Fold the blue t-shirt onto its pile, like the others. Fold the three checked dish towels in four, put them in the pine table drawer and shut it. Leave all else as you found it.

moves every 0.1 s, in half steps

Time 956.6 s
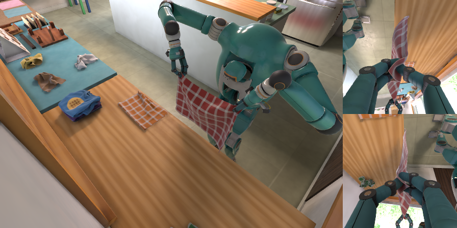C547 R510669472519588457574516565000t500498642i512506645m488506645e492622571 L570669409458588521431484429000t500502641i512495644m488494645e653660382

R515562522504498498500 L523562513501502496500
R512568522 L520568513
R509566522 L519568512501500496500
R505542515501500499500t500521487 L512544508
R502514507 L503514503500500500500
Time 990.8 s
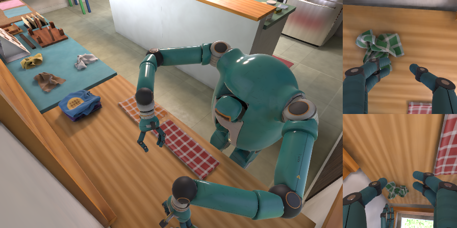C547 R476694381510591459583515553049t500467645i512533647m488533647e477645478 L501703305489599491433499574037t500527645i512473646m488473646e580657307

R505496506495496494500 L494514500499534496500t500501500i500499500m500499500
R507496507492496494500 L493514501500534497500t500501501i500500501m500500501
R505496509492496494500 L493516501500536497500i500499501m500499501
R505496509495494494500 L493518501499536496500t500497500i500503500m500502500
R505496506495494494500 L493520501500534494500t500499500i500501500m500501500
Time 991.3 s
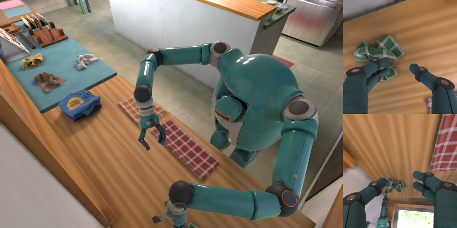C547 R478693382517588455582513556049t500466645i512533647m488533646e477648482 L499707305491599494462502592036t500527646i512474647m488473647e578658308

R504496504493496496500 L492520500502534496500m500501500
R505496506495496494500 L492522500500534497500m500501500
R507496507495496494500 L493524501499536496500
R507496507493496493500 L493526501499536496500t500499500i500501500
R507496507493496493500 L492526500500534497500m500501500
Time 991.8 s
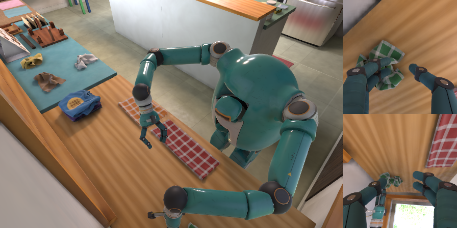C547 R479692384523584450580512558049t500466645i512533647m488533646e478650486 L497714305494600497494502600034t500526645i512475647m488475646e575659310

R505496506493496496500 L492526500500534497500
R505496506493494496500 L492528500499536496500i500501500m500501500
R505496509495494494500 L491530503499536496500
R505496509495496494500 L491530503500534497500t500496499i500503499m500503499
R505494506492496494500 L493530501500534497500t500499500i500501500m500501500
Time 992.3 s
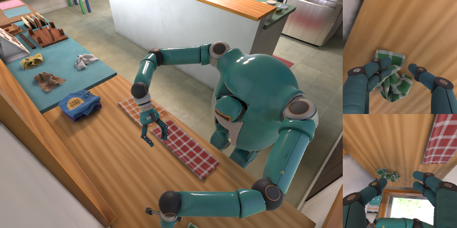C547 R481691386529579447578512561049t500466645i512533647m488533646e478652490 L495721305496600499527502596031t500524645i512476646m488476646e571661313

R505496506493496493500 L491532503499536496500t500496499i500503499m500503499
R505498506495496494500 L490530501499534496500t500501501i500500501m500500501
R504498504 L494518500500520497500
hold
R500498500
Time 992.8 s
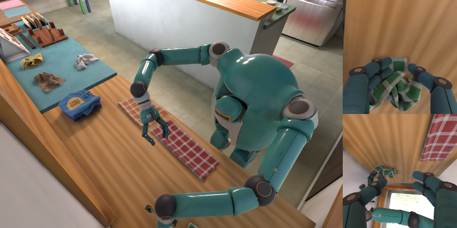C547 R482690387534576444577512563049t500466645i512533647m488533646e478654492 L493727306499600500548501588030t500524646i512477647m488477647e567663316

hold
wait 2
R500502500 L500502500
R501504499 L501504501
L501504501
L500502500
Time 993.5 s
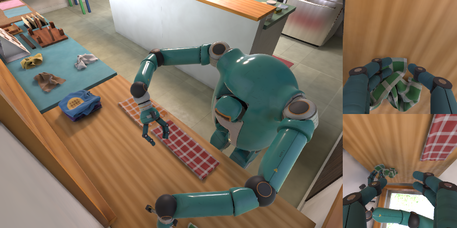C547 R482691387534576444577512563049t500466645i512533647m488533646e478654491 L493728306499600500548501588030t500524646i512477647m488477647e567663316

hold
hold
L503512500
L504524499
L504532496
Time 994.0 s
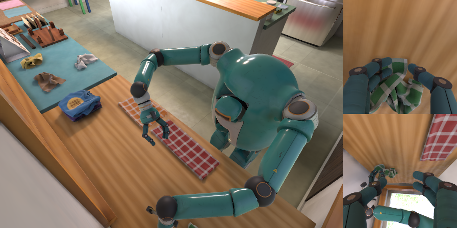C547 R482691387534576444577512563049t500466645i512533647m488533646e478654491 L494731306499600500548501588030t500524646i512477647m488477647e567664317

L506530495501502499500
L509530492e503520506
L510530488
L513532485
L513528485
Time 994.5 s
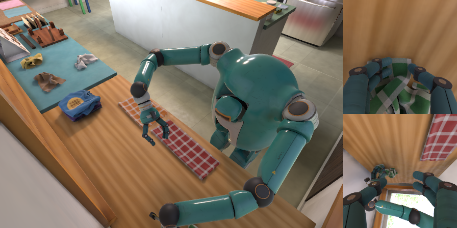C547 R482691387534576444577512563049t500466645i512533647m488533646e478654491 L497740303500600500548500588030t500524646i512477647m488477647e568669318

L509518489
L503506494
L500500500
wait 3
L500502500
L500504500
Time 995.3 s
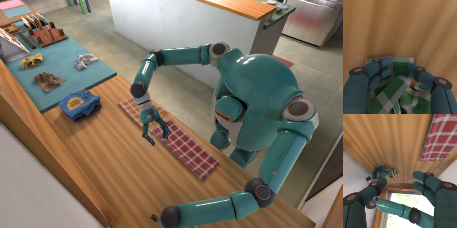C547 R482691387534576444577512563049t500466645i512533647m488533646e479654492 L498741302500600500548500588030t500524646i512477647m488477647e569670317

L500508500
L500508500
L500508500
L500508500
Li500500499
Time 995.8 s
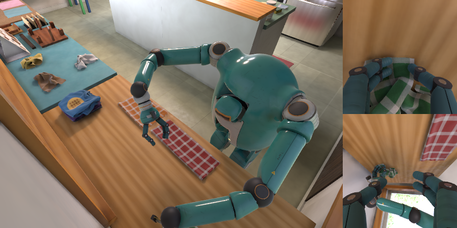C547 R483690387534576444577512563049t500466645i512533647m488533646e479654491 L497743301500600500548500588030t500524646i512477647m488477647e569670318

L501510501t500500499
L500508500t500497499i500503499m500503499
R499500499 L499508499t500492498i500507499m500506499
L499506499t500484495i500513497m500513497
L500506497t500476489i500519493m500519493
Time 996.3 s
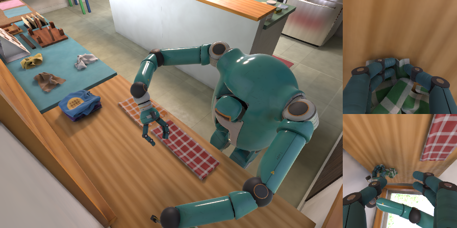C547 R482691387534576444577511563049t500466645i512533647m488533646e478654491 L497743301500600500548500587009t500513642i512486644m488486644e568670318

L499504496t500475488i500520492m500521492
L499502496t500486494i500513496m500513496
L497500497t500492497i500508498m500508498
L497504497t500495499i500506499m500506499
L497508497t500493498i500507498m500507498
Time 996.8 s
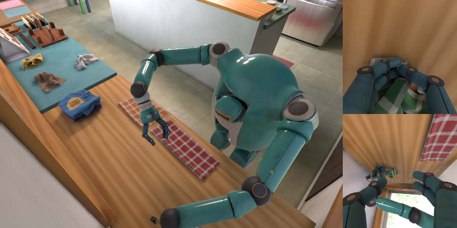C547 R482690387534576444577512563049t500466645i512533647m488533646e478654491 L497744300500600500548500588000t500505640i512494643m488493643e567670319

L499510496t500494498i500506498m500506498
Lt500488495i500510496m500510496
L499510496t500489495
L499508496t500484491i500514494m500514494
L500508494t500482490i500515493m500515493
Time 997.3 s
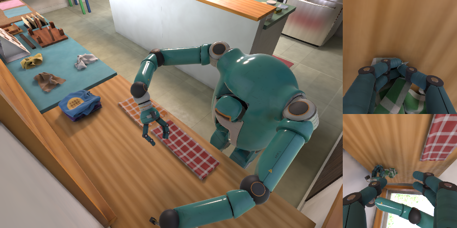C547 R482691387534576444577512563049t500466645i512533647m488533646e479654491 L496744300500600500548500588000t500505641i512495643m488494643e566670320

L500508494m500515493
L500508494i500515493m500515493
Lt500481489i500515492
Lm500516492
hold
Li500516492
L501506499
hold
L501508499
hold
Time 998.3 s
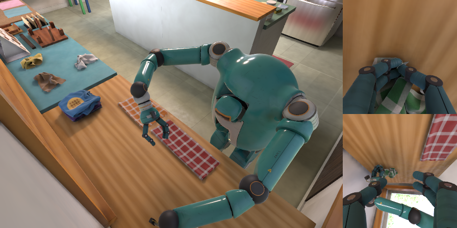C547 R482691387534576444577512563049t500466645i512533647m488533646e478654491 L496744299500600500548500588000t500504641i512495644m488494643e565670320

hold
hold
L501492501
L501478504
L500468506
L500466508m500517492
